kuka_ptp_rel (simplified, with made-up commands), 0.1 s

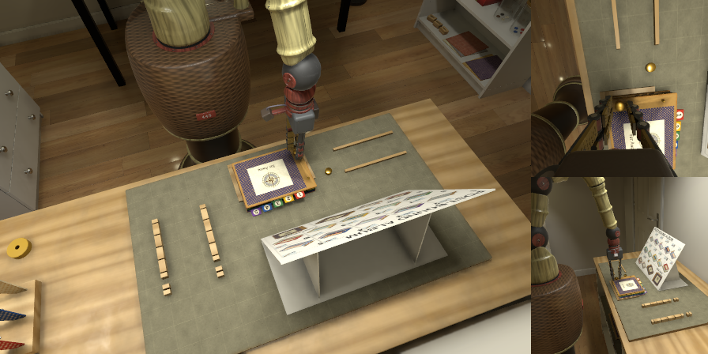R joints -30 17 39 105 -1 17 -58, 422 225 61, 1 0 -100, 100 -3 1, 28. Torso joints 287. Base. Camera 943 12 831, -51 11 -85, 28 96 -4

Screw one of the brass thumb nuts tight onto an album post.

PTP_REL {A1 0.03, A2 -0.05, A3 0.06, A4 0.02, A5 0.17, A6 -0.11, A7 -11.20}
